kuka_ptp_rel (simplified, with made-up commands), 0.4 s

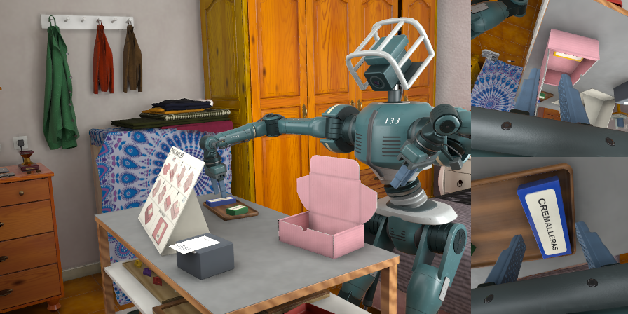R joints 98 84 -107 78 -86 91 5, 361 -578 52, -17 3 -98, -19 -98 0, 64. L joints 135 85 -119 129 -53 74 135, 322 228 211, 3 -58 -82, 100 6 0, 24. Torso joints 366. Base. Camera 1399 977 503, -58 -80 -16, -81 59 -5

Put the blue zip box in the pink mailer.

R: PTP_REL {A1 -0.44, A2 -0.24, A3 -0.19, A4 -0.45, A5 0.15, A6 -0.57, A7 -0.27}
